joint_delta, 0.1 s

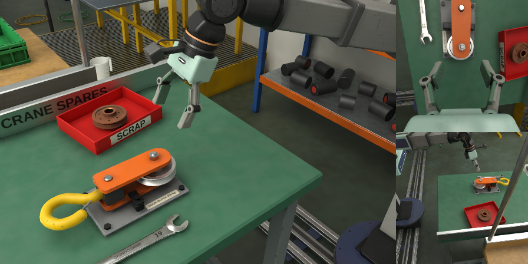R joints 24 103 116 116 0 -81 152, 742 -313 187, 34 -16 -93, 3 -98 18, 70. Torso joints 603. Base. Camera 1075 203 581, -49 -64 -59, -79 61 0

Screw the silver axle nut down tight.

R500512476476501581500500 B500500500
